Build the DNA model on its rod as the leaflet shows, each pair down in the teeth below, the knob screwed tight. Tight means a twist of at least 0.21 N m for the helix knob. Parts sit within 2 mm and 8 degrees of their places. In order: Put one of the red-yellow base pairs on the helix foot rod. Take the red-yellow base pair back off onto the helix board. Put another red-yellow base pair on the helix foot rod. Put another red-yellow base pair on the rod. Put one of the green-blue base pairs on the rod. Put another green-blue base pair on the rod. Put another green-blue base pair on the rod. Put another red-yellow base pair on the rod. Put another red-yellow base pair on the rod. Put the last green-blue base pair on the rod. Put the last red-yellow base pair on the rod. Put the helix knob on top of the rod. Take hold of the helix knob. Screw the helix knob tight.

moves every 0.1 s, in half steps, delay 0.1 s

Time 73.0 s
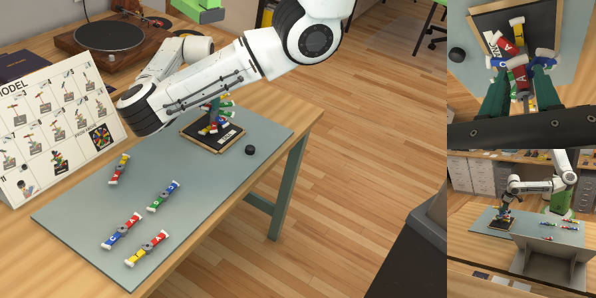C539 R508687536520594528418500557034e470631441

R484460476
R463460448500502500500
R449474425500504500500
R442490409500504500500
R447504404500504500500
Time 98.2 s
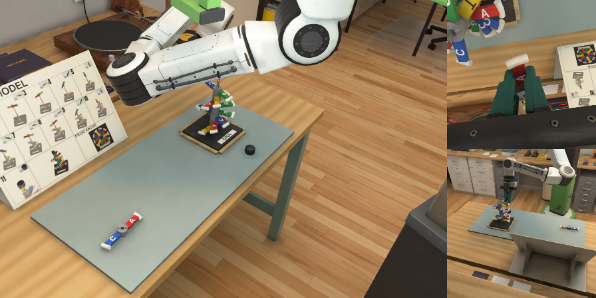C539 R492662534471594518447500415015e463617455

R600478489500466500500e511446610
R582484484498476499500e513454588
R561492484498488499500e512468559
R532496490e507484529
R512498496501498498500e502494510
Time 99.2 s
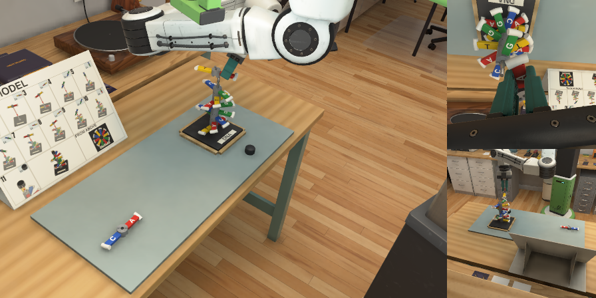C539 R517656531468594510470500404015e465604481

R519512538e515464547
R516516535500500500500e514470540
R509518525e511484526
R503520514
R497518507
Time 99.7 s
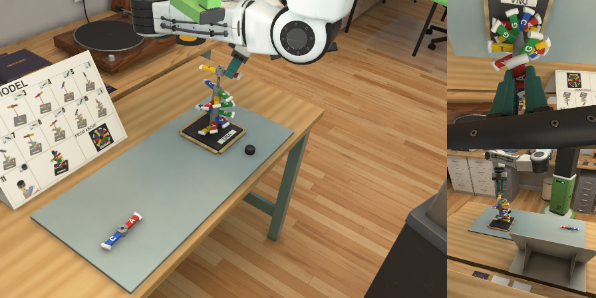C539 R520660539467594510471500404015e468597491

R494516504
R495518502
R500524500
R503532499
R503536499
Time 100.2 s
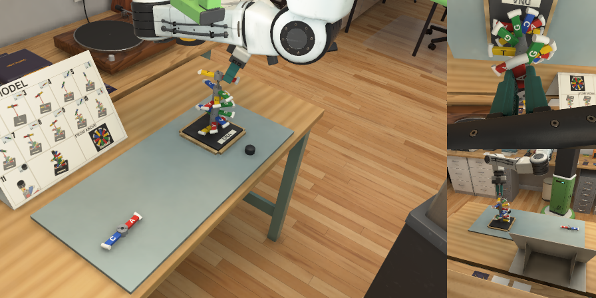C539 R519666540467594510471500404015e469600490

R500530500
R500520500500500500519e502504501
R500510500
hold
hold
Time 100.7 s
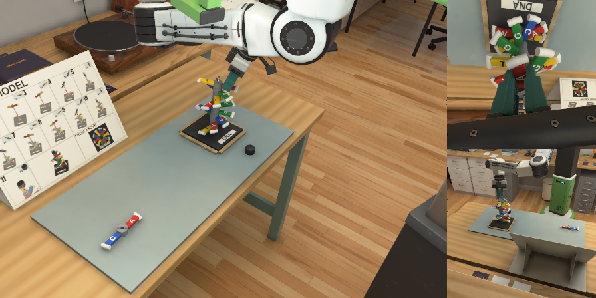C539 R519672540467594510471500404015e470603490

hold
hold
hold
hold
hold
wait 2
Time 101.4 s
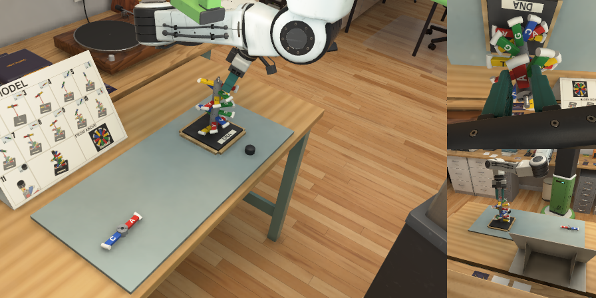C539 R520672540467594510471500404033e470603490

hold
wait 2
R515484500
R535468499500504500505
R557470504499518497500
R570482508498530495506
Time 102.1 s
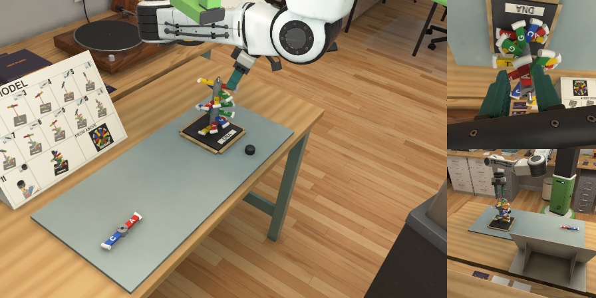C539 R524668540468594511468500405034e471602492

R573490506497536492500e524494536
R568494504495538491507e523490533
R564498503494538493500
R564502503494538493500
R562506502494538493500
